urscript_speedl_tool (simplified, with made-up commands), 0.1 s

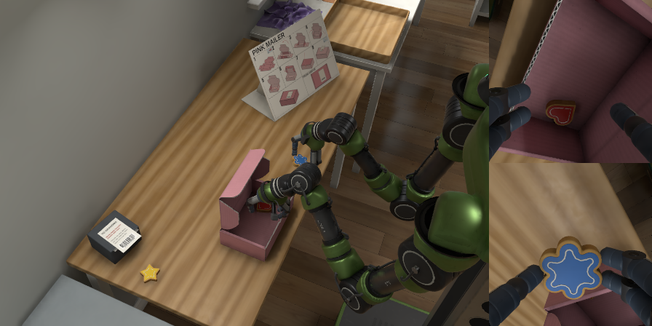R 192 1239 1123, -25 97 2, 57 17 -81, 50, tips 0 -33 145, 12 34 147, -12 34 147. L 71 1257 924, -12 97 19, -99 -13 2, 71, tips 0 45 145, 12 -44 146, -12 -43 147. Base. Camera 2156, 0 75 67, 100 0 0

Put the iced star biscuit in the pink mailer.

right: speedl(in_tool([-0.201, 0.129, 0.029, 0.11, 0.19, -0.06]), a=5)
right: rq_move(184)
right: set_thumb([0.000, 0.000, 0.000])
right: set_index([0.000, 0.000, 0.000])
right: set_middle([0.000, 0.000, 0.000])
left: speedl(in_tool([0.234, 0.079, -0.044, -0.21, 0.14, -0.20]), a=5)
left: rq_move(109)
left: set_thumb([0.000, 0.000, 0.000])
left: set_index([0.000, 0.000, 0.000])
left: set_middle([0.000, 0.000, 0.000])
set_base([0.000, 0.000, 0.00])
